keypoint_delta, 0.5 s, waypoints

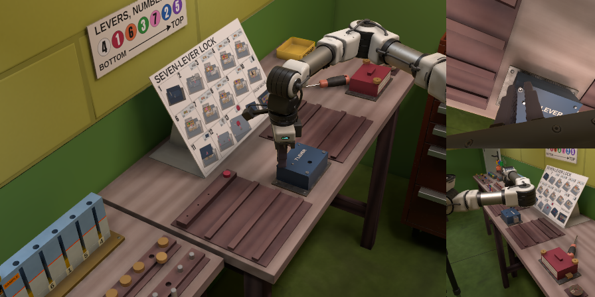R 117 828 1076, 1 100 -1, -3 1 100, 13. Base. Camera 882, -2 59 81, 100 4 0

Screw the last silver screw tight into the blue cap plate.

R500500500500500513501500487 B500500500
